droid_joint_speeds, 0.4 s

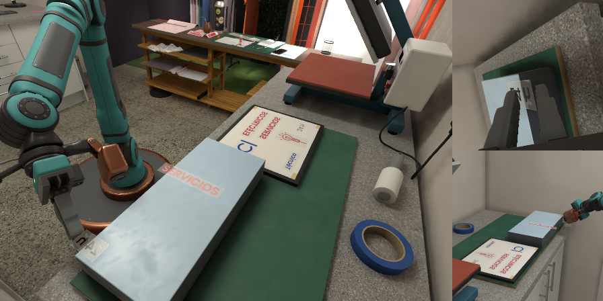R joints 70 -8 115 50 30 -165, 369 -592 85, 61 -56 -56, -56 20 -81, 19. Camera 652 -794 474, -9 77 -63, 99 16 5

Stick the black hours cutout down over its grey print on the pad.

[-0.02, 0.01, -0.03, -0.03, 0.00, 0.05, 0.83]
